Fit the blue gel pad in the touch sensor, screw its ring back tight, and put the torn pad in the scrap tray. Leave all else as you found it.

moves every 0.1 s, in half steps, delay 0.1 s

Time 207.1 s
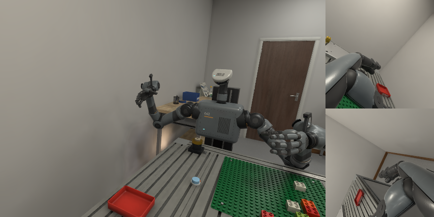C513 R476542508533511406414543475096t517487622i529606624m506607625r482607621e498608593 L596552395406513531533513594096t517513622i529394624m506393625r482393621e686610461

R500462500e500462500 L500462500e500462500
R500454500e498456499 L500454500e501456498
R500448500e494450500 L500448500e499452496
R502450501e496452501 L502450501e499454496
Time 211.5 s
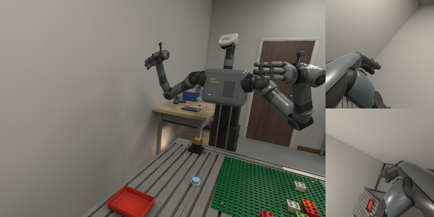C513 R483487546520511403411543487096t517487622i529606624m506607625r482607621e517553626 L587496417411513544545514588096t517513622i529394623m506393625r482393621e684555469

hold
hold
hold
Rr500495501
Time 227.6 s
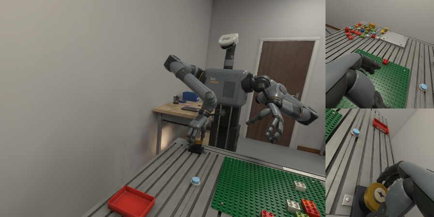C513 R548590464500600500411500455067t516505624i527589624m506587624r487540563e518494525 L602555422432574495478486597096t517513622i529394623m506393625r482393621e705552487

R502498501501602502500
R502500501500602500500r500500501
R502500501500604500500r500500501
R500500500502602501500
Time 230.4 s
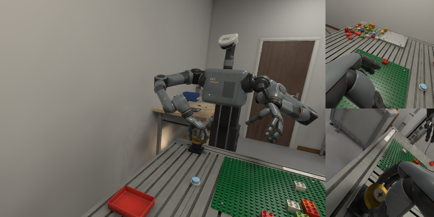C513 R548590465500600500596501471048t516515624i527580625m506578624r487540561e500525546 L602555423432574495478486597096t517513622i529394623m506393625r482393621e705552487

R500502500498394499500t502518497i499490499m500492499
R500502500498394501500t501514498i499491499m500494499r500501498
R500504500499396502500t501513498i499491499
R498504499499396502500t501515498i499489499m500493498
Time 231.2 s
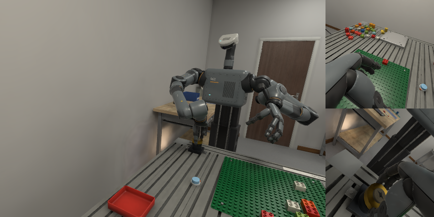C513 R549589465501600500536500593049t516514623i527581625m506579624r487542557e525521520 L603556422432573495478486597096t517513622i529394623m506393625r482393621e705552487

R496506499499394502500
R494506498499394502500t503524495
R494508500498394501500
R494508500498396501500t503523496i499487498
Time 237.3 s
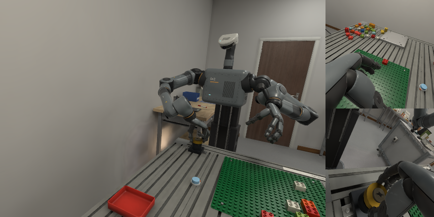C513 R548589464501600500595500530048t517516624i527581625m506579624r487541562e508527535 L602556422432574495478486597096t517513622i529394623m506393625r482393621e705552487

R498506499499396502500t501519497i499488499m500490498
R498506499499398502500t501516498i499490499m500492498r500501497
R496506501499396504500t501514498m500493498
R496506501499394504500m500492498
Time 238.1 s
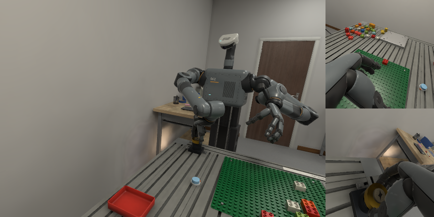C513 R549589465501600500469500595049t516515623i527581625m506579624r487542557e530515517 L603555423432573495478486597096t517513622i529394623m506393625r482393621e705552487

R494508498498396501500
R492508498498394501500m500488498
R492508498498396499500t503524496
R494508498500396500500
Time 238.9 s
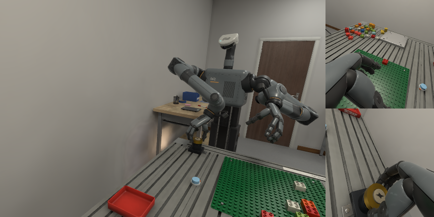C513 R548588464500600500409500459049t517513624i527580624m506578624r486543556e517491527 L602555423432573495478486597096t517513622i529394623m506393625r482393621e705552487

R498508499501394498500t502523496
R500508500501394498500
R500508500499404498500t502526496i499488499m500491499
R500506500499440498500
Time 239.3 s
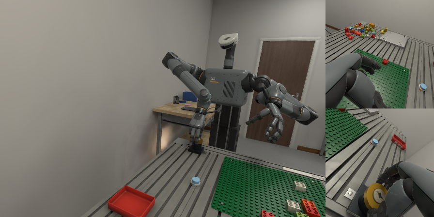C513 R548588464499600500465500406049t517513623i527580624m506578623r486543556e507486539 L602555423432573495478486597096t517513622i529394623m506393625r482393621e705552487

R500502500
R500498500501496498500
R500494500t502524496m500490498
R500490500
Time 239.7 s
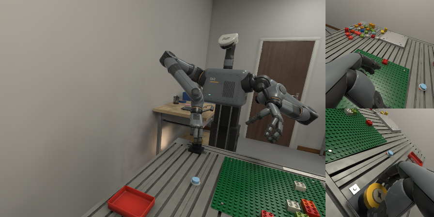C513 R548588464499600500482500402049t517514624i527580625m506578624r486543556e506485541 L602556423432573495478486597096t517513622i529394623m506393625r482393621e705552487

R500486500t502522496i499488499
hold
hold
hold
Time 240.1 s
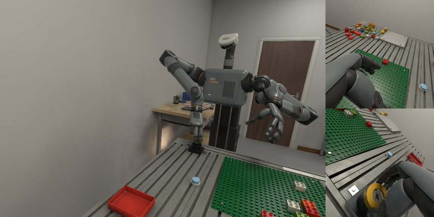C513 R548586464500600500482500402049t517514624i527581625m506578624r486543556e506484542 L602555422432573495478486597096t517513622i529394623m506393625r482393621e705552487

hold
Lm500507500r500502500
Lm500533495r502520501
Li500501500m500555474r504551488
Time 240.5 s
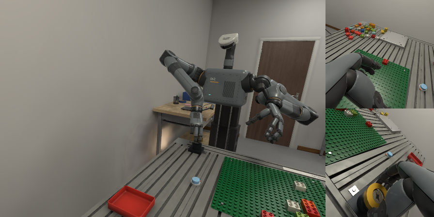C513 R548586464500600500482500402049t517514624i527581625m506578624r486543556e506484542 L602556422432573495478486597096t517513622i529394623m506398625r482395621e705552487

Lm500551458r505562459
Lm500528462r503542450
Lm500508479
Lm500502492r500502486
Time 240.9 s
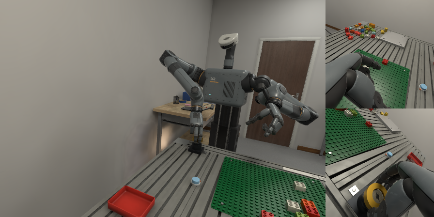C513 R548586464500600500482500402049t517514624i527581625m506578624r486543556e506484542 L602556422432574495478486597071t517513622i529395624m506456581r487460574e705552487

Lm500500494r500500494
R500496500 L498502501t500497501i499508502m500500496r500499495
R500484500 L484508510500502500500t500492502i499513502
R500470500t501521496i499489498m500491498 L467514519500504500500t500488502i499515501
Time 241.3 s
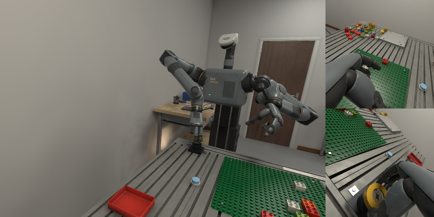C513 R548584464500600500482500402049t517514624i527581625m506578624r486543556e506483542 L601556423432574496479486597064t517510623i528403625m506456575r487460567e705552486

R497454503499498502500e502468520 L444522518500506500500t500490501i499511500
R492442506496496505500e502460528 L423528514500508500500t500489500i499510500
R481436509488488511500e495460544 L406532519502510501500t500491500i499511500
R469432513478478518500t502522496i499488499m500490498e487460563 L394536530502512501500t500490500i499510500
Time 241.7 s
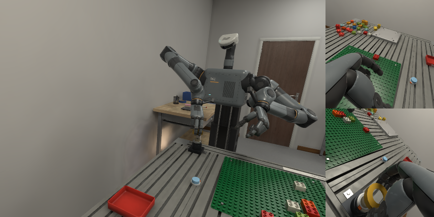C513 R546572465496600495487495401049t516514624i527580624m506579624r486543556e506475549 L585562427432574500485486598042t517496624i527418625m506456575r487459567e695555478

R460428521472472523500 L388536545500512500500t500490500i500504500
R454422526468468528500 L389536562499512502500t500491500i500503500
R452422527466466529500 L412536588499512502500t500501500i500505499e437536495
R450422527466466529500 L440538607500510500500t501489499i499517497m500500497r500500498e459534512
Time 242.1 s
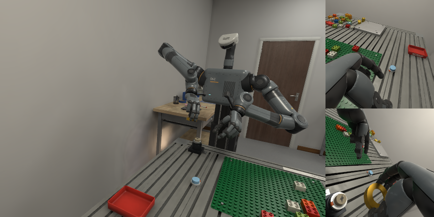C513 R535555469480593469514471405049t516514624i527580625m506579624r486543556e501469570 L562571441433574506494486599030t517486624i526424625m506456575r487459567e678563473

R453422525466468529500 L472540606500508500500t500499500i500499500m500500499r500501500e484532526
R455426524468468528500 L497542593499508502500i501496501m500500501r500500501e507526533
R459432519471470527500e496534603 L518540572t499502500i501491501e527516535
R464442516474474523500e497540585 L528532551m500500501e534506531
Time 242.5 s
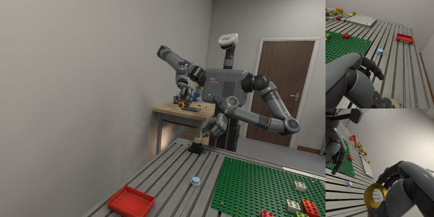C513 R526540473472579445540457419049t516514624i527580625m506579624r486543556e500471589 L559578460433573509499486599026t517484624i526426625m506456575r487460567e676568478

R469458512480482517500 L519520527
R477470508486486510500
R489484503492492506500
R496494499
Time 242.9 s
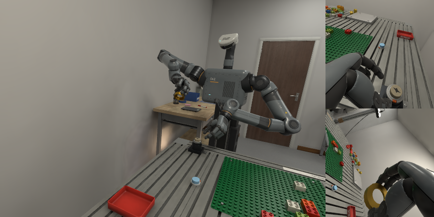C513 R520531476472567431556453432049t516514624i527580625m506579624r486543556e500477603 L562582465432573509499486599027t517484624i526424625m506456575r487459567e681568482

hold
hold
L489508503501502498500
L476518503
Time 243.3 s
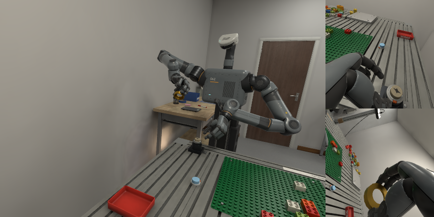C513 R520531476472566431556453432049t516514624i527580625m506579624r486543556e500477604 L562582465433573510499486599027t517484624i526424625m506456575r487459567e681568482

L468522503
L468522503
L472520504
L475516505
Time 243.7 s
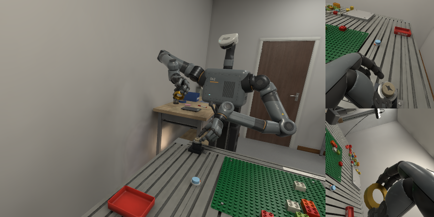C513 R520531476472566431556453432049t516514624i527580625m506579624r486543556e500477604 L555587466433574510500486599027t517484624i526424625m506456575r487459567e675571482

L486510504
hold
hold
hold
hold
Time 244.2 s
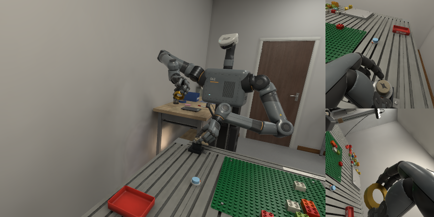C513 R520531476472566431556453432049t516514624i527580625m506579624r486543556e500477604 L553589467433574510500486599027t517484624i526424625m506456575r487459567e672572482

Lt500496500i500503500
Lt500491500i499508500
Lt500487500i499512500
Lt500488500i499512500
Lt500500499i500502500
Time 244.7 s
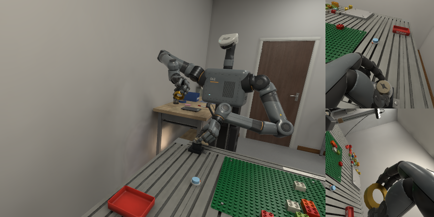C513 R520531476472566431556453432049t516514624i527580625m506579624r486543556e500477604 L553589466433574510500486599014t517474624i526431625m506456575r487459567e672572482

Lt501497498i500506497m500500498r500500498
Lt501490497i499512496m500500497r500500497
Lt501487496i499515495m500500497r500500497
L501498502t501488497m500500497r500500497
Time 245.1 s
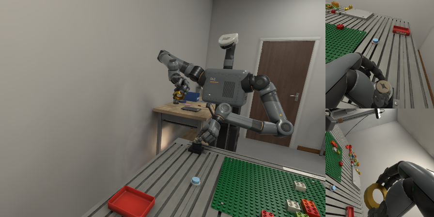C513 R520531476472566431556453432049t516514624i527580625m506579624r486543556e500477604 L553589466433574510500486599012t517472623i526431625m506456573r487459565e672572482

L502488501t501487496i498517495m500500497r500500497
L502476501t501487497m500500497r500500497
L510468501m500500497r500500497e504492489
L520476502t502491498i499509498m500500497r500500497
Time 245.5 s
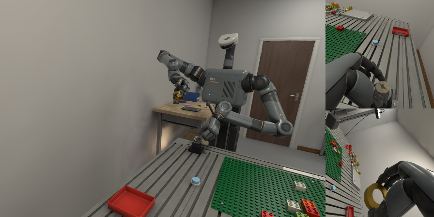C513 R520531476472566431556453432049t516514624i527580625m506579624r486543556e500477604 L553585467433574510500486599011t515472623i525434624m506456569r487459561e672572482

L535484500t503495499i500505499m500500497
L550490501t503494499m500500497r500499498
Rt503522496 L549492503
L539494502t502494499m500499498r500499499
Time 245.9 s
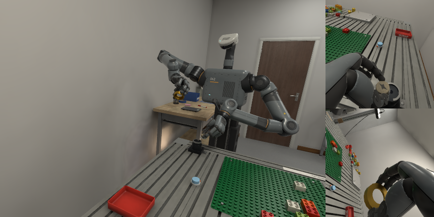C513 R520531476472566431556453432049t516514624i527580625m506579624r486543556e500477604 L562582467433574510500486599012t516473623i525433625m506456565r487459558e679570482

L521498500
hold
L500500500
R498500499
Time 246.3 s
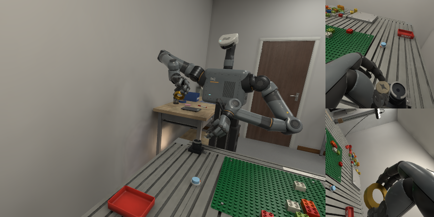C513 R520531476472566431556453432049t517514624i527581625m506578624r486543556e500477604 L565582467433574510500486599013t516473623i525433625m506455564r487458558e684568484

L499500498
L489502480500498500500e488498486
L476502461500496500500e475498480
L471502445500494500500e470500480
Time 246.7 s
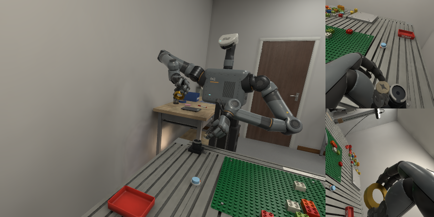C513 R520530476472566431556453432049t517514624i527581625m506578624r486543556e500477604 L563582463433574509498486599013t516473623i525433625m506455564r487458557e682568481

L471504437502492501500e470500480
L470506426500490500500t501493499r500499500e465500477
L468508421499490502500t501491498i499508498r500499499e461500476
L469522424499490502500t501490498i499509498e464500483
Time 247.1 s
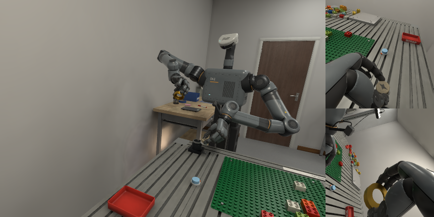C513 R520531476472566431556453432049t517514624i527581625m506578624r486543556e500477604 L556584446432573505492485599012t516473623i525433625m506455564r486457557e674568476

L471538430499490502500t502488497i499511497e465504491
L480552448499490502500t503487496i499512496e475508501
L488558469t503486496i499514496
L497550489498496499500
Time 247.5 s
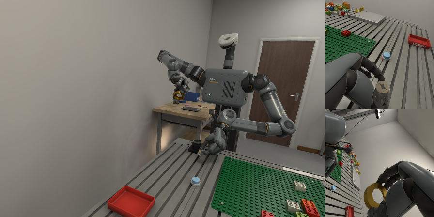C513 R520531476472566431556453432049t517514624i527581625m506578624r486543556e500477604 L551593435432573501486485598011t516472623i525433625m506455564r486457557e669568475

L502538501
L501526502t503489497i499512496
L500516500t503493499i500507498m500500499
L500512500t503495499i500505499
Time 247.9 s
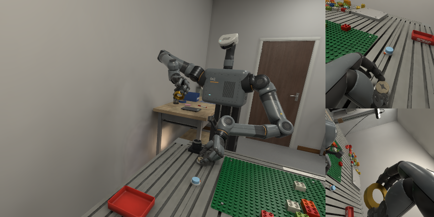C513 R520531476472566431556453432049t517514624i527581625m506578624r486543556e500477604 L551600434432573500485486598012t516472623i525433625m506455564r486457557e668571478

L500510500t502496499i500504499m500501500
L502506501t500498500i500502500m500500501
Lt499500500i500500499
Lt499500500i500499500
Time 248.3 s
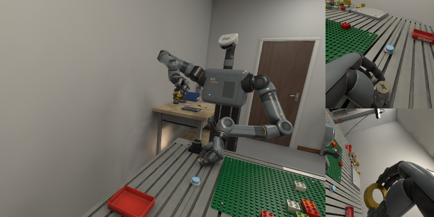C513 R520531476472566431556453432049t517514624i527581625m506578624r486543556e500477604 L551602434432573500485486598013t516474623i525433625m506455564r486457557e668571478

Lt499501500i500498500
Lt500502499i500498500
Lt500507500i500494500m500500501r500501502
Rt501522496 Lt501509500i501494500m500501505r500501505
Lm500500506r500502506
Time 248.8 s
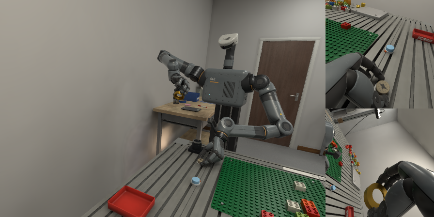C513 R520531476472566431556453432049t517514624i527581625m506578624r486543556e500477604 L551602434432573500485486598020t516478623i526428625m506455565r487458558e668571478

Li500498500m500500506r500502506
Lm500500505r500501505
Li500499500m500501504
Lm500501503r500500502
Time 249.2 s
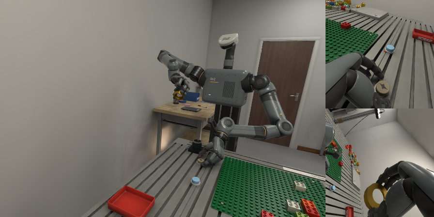C513 R520531476472566431556453432049t516514624i527581625m506579624r486543556e500477604 L551602434432573500485486598027t516484623i526425625m506456572r487460565e668571478

hold
Lm500500501
L500496500
L500482500
L499466496500502500500e503488484
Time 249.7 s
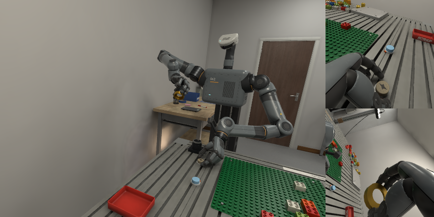C513 R520531476472566431556453432049t516514624i527581625m506579624r486543556e500477604 L551600434432573500485486598027t516484623i526424625m506456575r487460566e668571478

L503458478500506500500e506478475
L505458457502510501500e507472469
L506468433501514502500e509466463
L508482412499518502500e510458459
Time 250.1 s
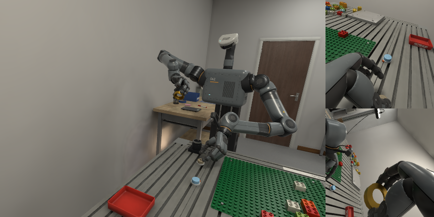C513 R520531476472566431556453432049t516514624i527581625m506579624r486543556e500477604 L551593428431573504490485598027t516484623i526424625m506456575r487460566e669567473

L508486404499520502500
L509486402499520502500
L507488402501520502500
L503494409501520502500
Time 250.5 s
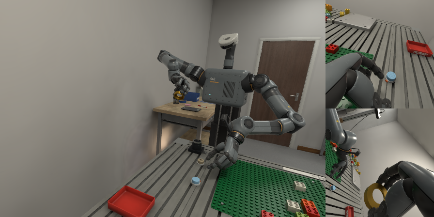C513 R520531476472566431556453432049t516514624i527581625m506579624r486543556e500477604 L553590407432572515506485599027t516484623i526424625m506456575r487460566e670557464

L493506429499516502500
L484520449500512500500
L479528479500508500500
L481526500
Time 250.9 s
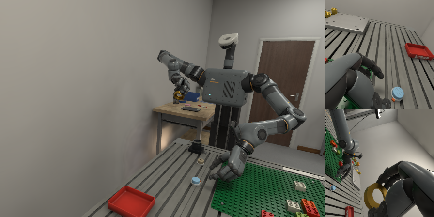C513 R520531475472566431556453432049t516514624i527581625m506579624r486543556e500477604 L550593393433571524518484597027t516484623i526424625m506456575r487460566e662550457

L488516505
L497504503
hold
L502502501
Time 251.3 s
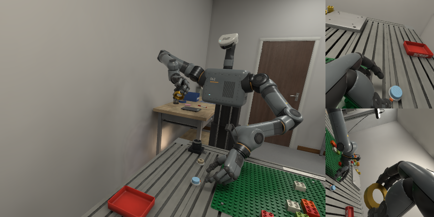C513 R520531476472566431556453432049t516514624i527581625m506579624r486543556e500477604 L549595394433571524518485597027t516484623i526424625m506456575r487460566e661551458

hold
hold
L486510504500502500500
L473518506498504499500
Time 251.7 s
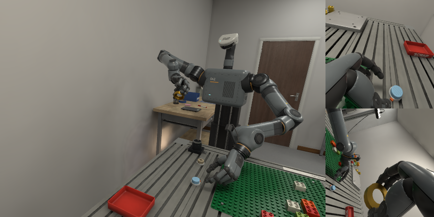C513 R520531476472566431556453432049t516514624i527581625m506579624r486543556e500477604 L548596394433571524518484597027t516484623i526424625m506456575r487460566e659552458

L466522508498504499500
L466524508500504500500
L470524510500504500500
L474518509499504502500
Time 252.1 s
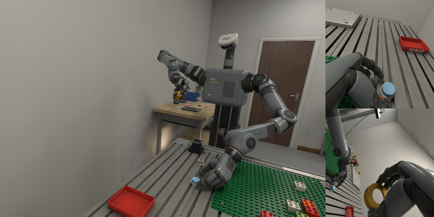C513 R520531476472566431556453432049t516514624i527581625m506579624r486543556e500477604 L540601396435571526522485596027t516484623i526424625m506456575r487460566e652554459

L484510504
hold
hold
Lt501497500i500502500
Lt500492500i499508500
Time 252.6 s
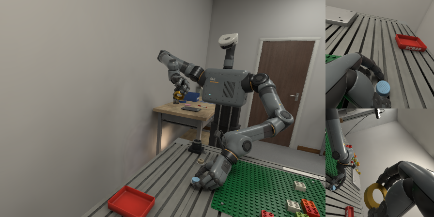C513 R520531476472566431556453432049t516514624i527581625m506579624r486543556e500477604 L538603397434571526523485596027t516484623i526424625m506456575r487460566e650554459

Lt500488500i499511500
Lt500489500i499511500
Lt500491500i499510500
Lt501500500i500502499
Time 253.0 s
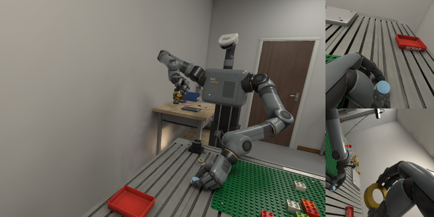C513 R520531476472566431556453432049t516514624i527581625m506579624r486543556e500477604 L538602397434571526523485596013t516474624i525433625m506456575r487460566e650554459

Lt501494498i499508497m500500498r500500498
Lt502488496i499513495m500500497r500500497
L499498502t502485496i499514495m500500497
L499486502t501491498i499509498m500500497r500500497e506490494
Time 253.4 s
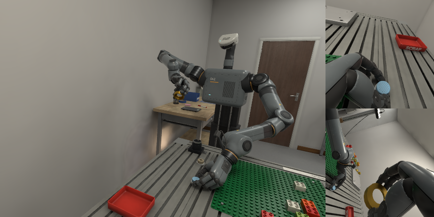C513 R520531476472566431556453432049t516514624i527581625m506579624r486543556e500477604 L538602397434571526523485596012t516474623i525435624m506456572r487460564e650554459

L500472500t502496499i500505499m500500497r500500497
L500462500m500500497r500500497
L500456500m500500497r500500497
L500462500t501495499m500500497
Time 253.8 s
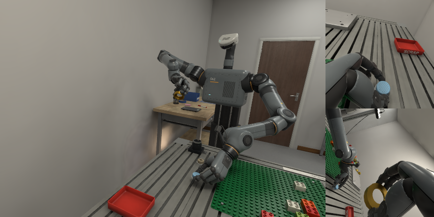C513 R520531476472566431556453432049t516514624i527581625m506579624r486543556e500477604 L538596397434571526523485596013t517475623i525434625m506456569r487460561e652552457

L500472500t501493499i500507498m500500497r500499498
L500484500
hold
Lm500499499r500499499
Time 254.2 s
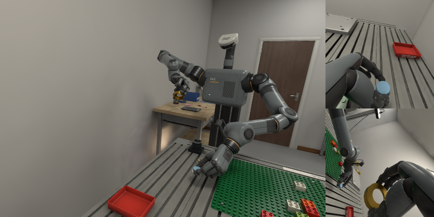C513 R520531476472566431556453432049t516514624i527581625m506579624r486543556e500477604 L538591397434571526523485596013t516475623i525435625m506456566r487459558e653550456

hold
L503498505
L507490519500496500500
L514480536500490500500
L523470555500486500500
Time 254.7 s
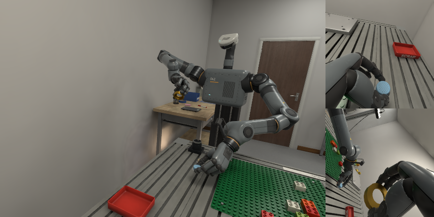C513 R520531475472566431556453432049t516514624i527581625m506579624r486543556e500477604 L540589401433571524519485597013t516475623i525435625m506455565r487458558e657552458

L529464570500482500500t501492498m500500499r500499500
L531464585500480500500t501490498i499509498r500499499e547522525
L533468592500478500500t501489498i499510497e544522528
L530476593500478500500t502488497i499512496e532528531
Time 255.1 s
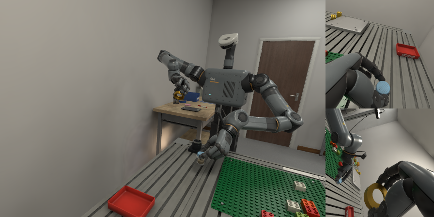C513 R520531476472566431556453432049t516514624i527581625m506579624r486543556e500477604 L546582415431571515506486599012t516474623i525435625m506455564r486457557e665556462

L528484594500478500500t503487497i499514496e521532534
L525492596500478500500t504485496i499515495e512534535
L523498595500478500500e503536537
L518500593502478501500e491536535
